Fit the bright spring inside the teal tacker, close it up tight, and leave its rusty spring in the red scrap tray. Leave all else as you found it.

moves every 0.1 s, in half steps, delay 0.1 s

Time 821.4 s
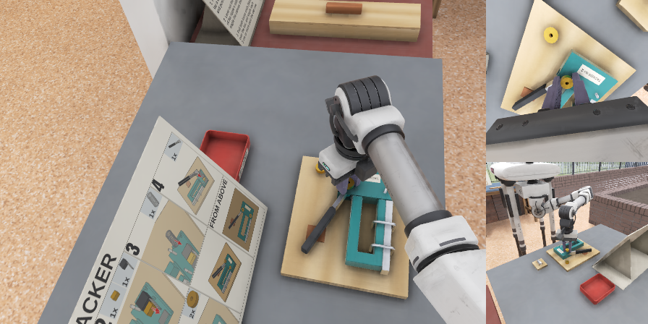C555 R529673351501600500574500567021e555613264

R499496502502390501500
R499496502502390501500e502496501
R499496502502390501500e499502502
R499496502502390501500
R500496500500388500500e500500500
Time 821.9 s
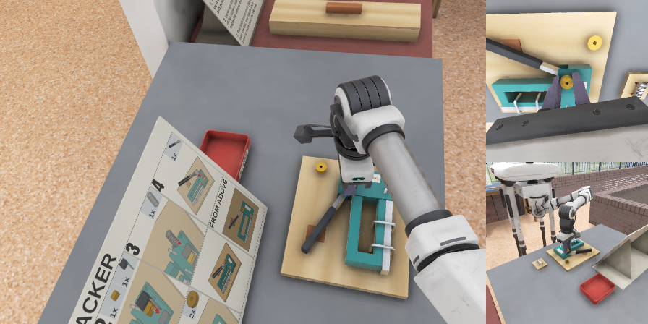C555 R529673351500600500493500600021e555613264

R500498500500388500500e497506501
R500500500500390500500e497506501
R500500500500414500500e496510499
R502500501500456500500
hold
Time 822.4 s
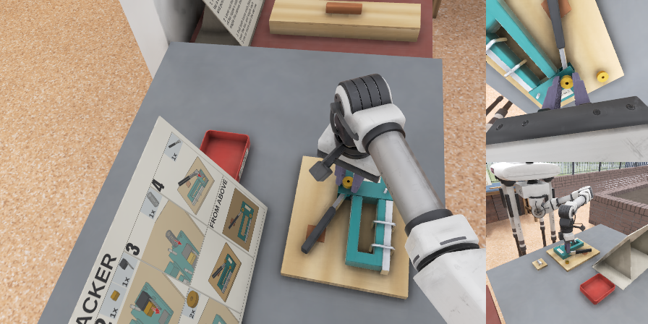C555 R529672351500600500415500553021e555614264

hold
R500498500
R500496500
R500492500
R500490500
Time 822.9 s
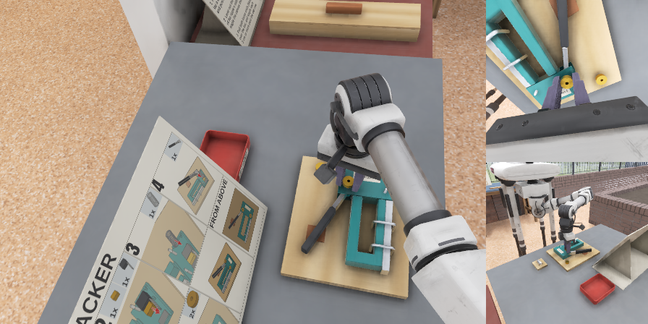C555 R529671351500600500412500548021e555614264

R500492500
R500492500
R500492500
hold
R500498500
